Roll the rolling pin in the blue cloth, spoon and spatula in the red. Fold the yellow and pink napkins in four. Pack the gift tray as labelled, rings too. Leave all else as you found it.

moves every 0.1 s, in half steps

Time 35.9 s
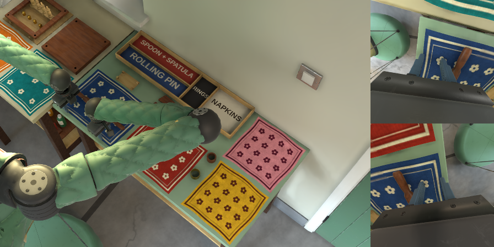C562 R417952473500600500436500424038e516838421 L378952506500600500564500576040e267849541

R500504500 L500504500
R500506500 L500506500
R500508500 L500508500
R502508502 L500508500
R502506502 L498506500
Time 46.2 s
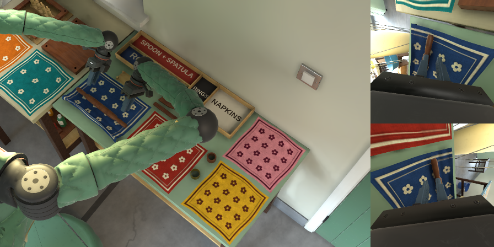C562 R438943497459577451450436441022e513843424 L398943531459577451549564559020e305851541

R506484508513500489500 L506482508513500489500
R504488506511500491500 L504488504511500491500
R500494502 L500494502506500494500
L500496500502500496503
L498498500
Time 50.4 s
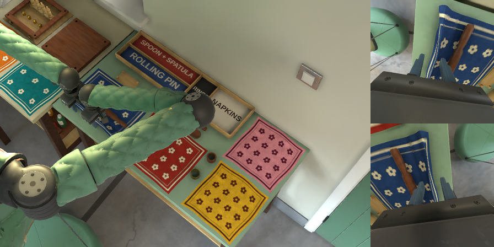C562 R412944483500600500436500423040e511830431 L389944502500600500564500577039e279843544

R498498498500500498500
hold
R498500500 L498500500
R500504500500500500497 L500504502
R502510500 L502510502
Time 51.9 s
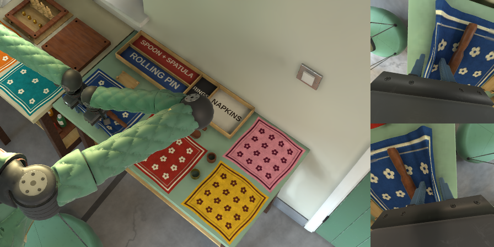C562 R413950484500600500436500423027e510834432 L390950504500600500564500577031e280847543

L498498500
hold
R500498500500500500492 L498498498500500500491
hold
R498498498 L500498498
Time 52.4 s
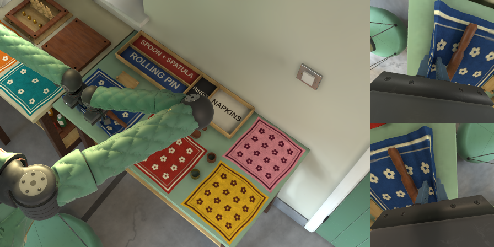C562 R413950484500600500436500423019e510834432 L390950504500600500564500577018e280847543

R498498498500500500491 L500498498500500500492
hold
L498498500500500500497
L498498500500500500495
L498498498500500500505
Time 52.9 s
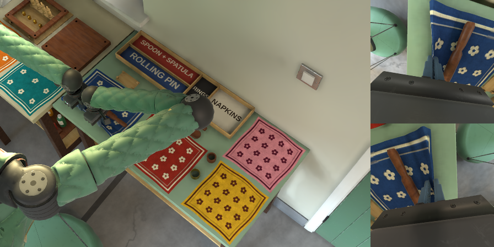C562 R413950484500600500436500423010e510834432 L390950504500600500564500577002e280847543

hold
hold
hold
R498498498500500500490 L498498500500500498490
hold
L498496498
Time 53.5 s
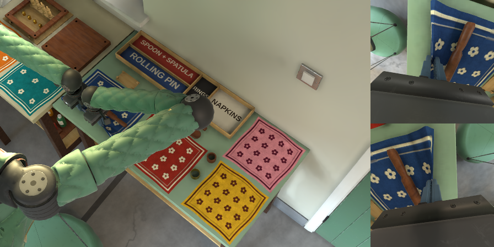C562 R413950484500600500436500423002e510834432 L390950504501600500564500577002e280847543

hold
hold
hold
hold
R498494500 L500494500500500502500
R500488502498500502500 L502490502498500504500
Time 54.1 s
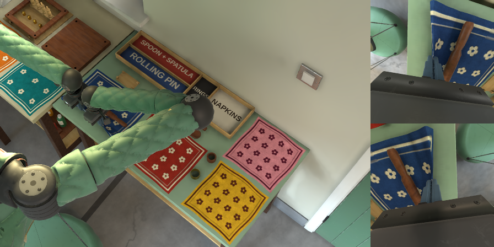C562 R413949484500600499436499423002e510834432 L390949504500600499564501577002e280847543

R504484504494500506500 L504484504494500506500
R506482506494500506500 L504482504494500506500
R506480508494500506500e500486502 L506480506494500504500
R506480508494500506500 L508482508494500506500
R508482508490500507500 L507484510489500509500
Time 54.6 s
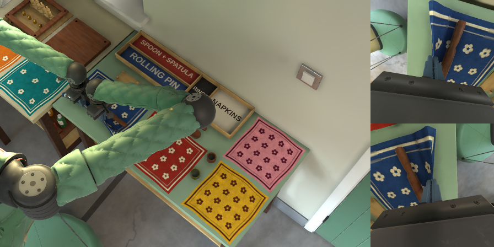C562 R415945487494600493436491424002e511830431 L392945506494600493564509576002e282844544

R509486511487500509500 L509486511487500511500e526496501
R511486515485500513500 L511484515485500511500e526494501
R513486515485500513500 L513486515485500513500
R513490515485500513500 L513488515485500513500
R511494515485500513500 L513492515485500513500
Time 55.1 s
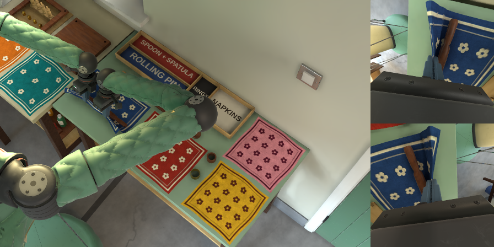C562 R419942491483596479438473426002e512831428 L396942510482596479562527574002e289843544

R511496517483500513500 L513496517483500513500
R511498517483500513500 L511498515483500513500
R511500515483500515500 L511500515483500513500
R511500513483500515500 L511502515485500513500
R511502513485500513500e487528515 L509502515485500513500
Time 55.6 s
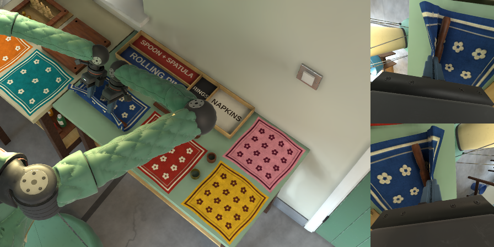C562 R423943496470588464443453432002e512836428 L399943515471589465557546568002e297846543

R509502515485500513500e485526519 L509502513485500513500
R507504512485500511500 L509504511485500513500
R507504510487500509500 L507506510487500511500
R506506508487500509500 L507506510487500509500
R506508508487500509500 L505506510489500509500
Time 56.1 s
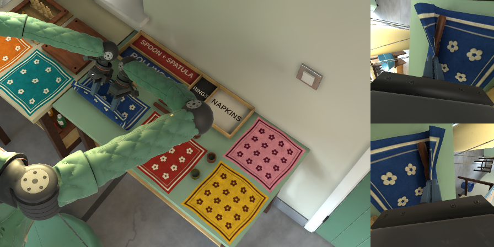C562 R425945499461579453449439439002e510842431 L402945518461579453551561561002e305851541

R506508508489500509500 L506506506489500509500e543520488
R506506506491502510500 L504508506489500509500
R504508504492502506500 L504508506492500506500
R504510506494500504500 L504508504496500504500
R502510506 L502510506498500504500
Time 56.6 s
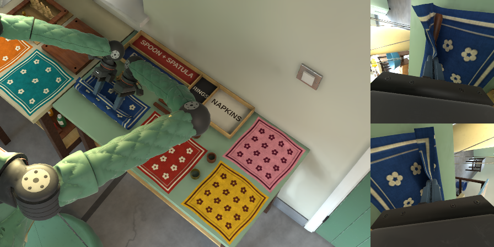C562 R427948501456573447453431444002e507847433 L404948520456573447547568556002e312855539

R502510504498500502500 L502510504498500504500
R502506502498500502500 L502506502498500502500
R500502500498500502500 L500504500498500502500
R498500500
hold
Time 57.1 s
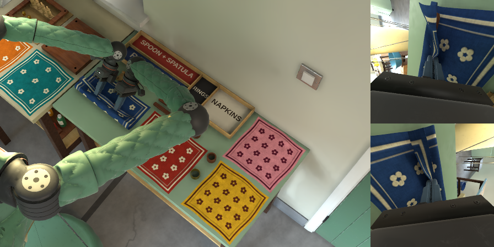C562 R428950502455571446454430445002e506849433 L405950521455571446545570555002e314857538

hold
hold
R498498500498500500510
R500498500498500500512e487506517
R500500502
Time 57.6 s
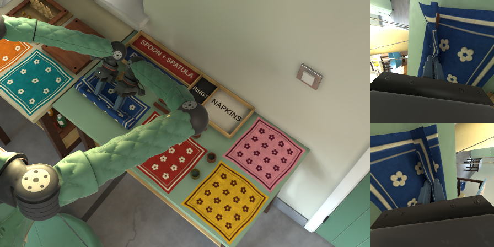C562 R428950502455571446454429446014e506849434 L405950521455571446545570555002e314857538

R502498504502500500505
R504496504504500498500
R506490506506500494503
R508484508506500492500
R509480511508500492500
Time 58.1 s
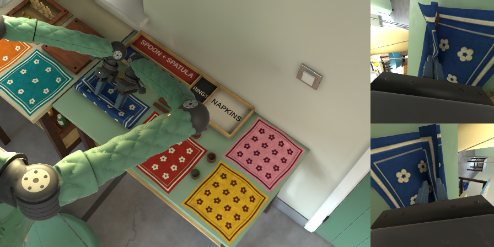C562 R430948504457575449452433443019e507847434 L405950521455571446545570555002e314857538

R507478510508500492500
R506478506511500491508
R500482500515500487500
R498482498517500485506e504474500
R496482496521500483500e504466502
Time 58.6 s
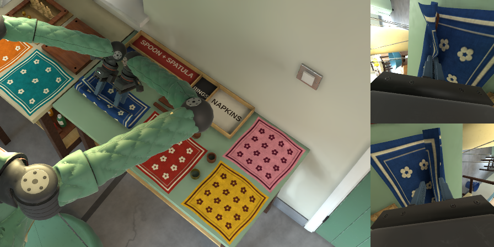C562 R431943505466585460445447435033e509839432 L405950521455571446545570555002e314857538

R492482494523500481506e504468500
R491482489523500479500
R491484489523500479506
R493490490523500479500
R492492492523500479503
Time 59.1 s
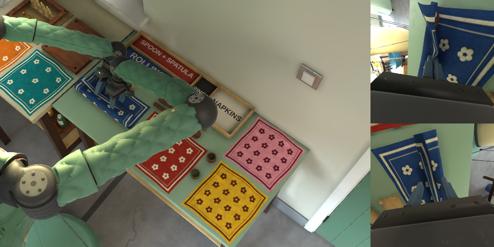C562 R429940503484597481438475426048e512829429 L405950521455571446545570555002e314857538

R491496489523500481500
R489500489523500481503e493484512
R489504487521500479500
R487504487523498479503
R487506487523498481500
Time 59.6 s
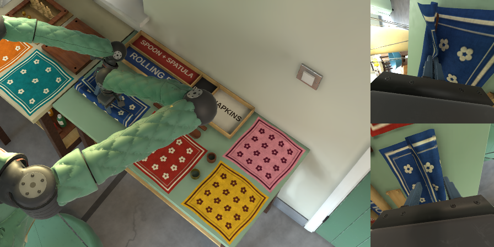C562 R427942500502600503436503423054e512824430 L405950521455571446545570555002e314857538

R489506487521500481504
R493504490519500483500
R492502494515500487500
R494500498508500492500
hold
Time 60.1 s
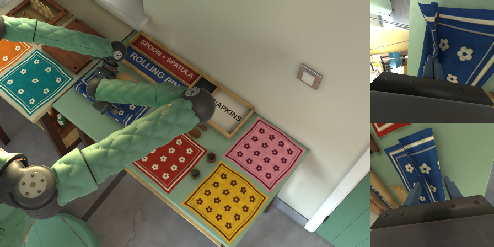C562 R426943499513598516437521425058e510825432 L405950521455571446545570555002e314857538

hold
R496498498500500500496
R496500496500500500492
R496502496
R496504496500500500496
